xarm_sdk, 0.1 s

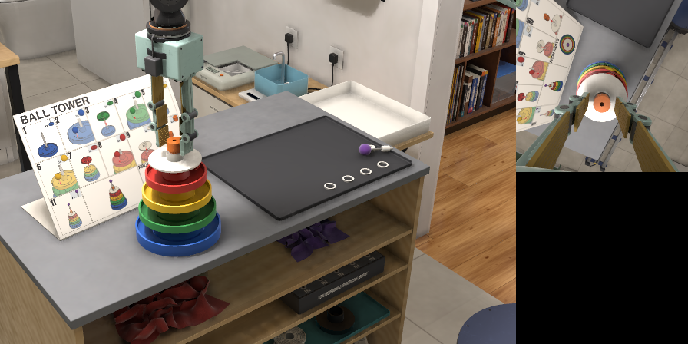R 1024 318 1109, 0 0 -100, -86 51 0, 56. Base. Camera 732 1785 1888, 6 -86 -50, -100 -8 1
arm.set_servo_cartesian([1024.0, 318.2, 1108.8, -179.9, -0.2, -120.9])
arm.set_gripper_position(270)
base.move(0.0, 0.0, 0.0)

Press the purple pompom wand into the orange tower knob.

arm.set_servo_cartesian([1015.4, 309.9, 1137.0, -180.0, 2.5, -112.9])
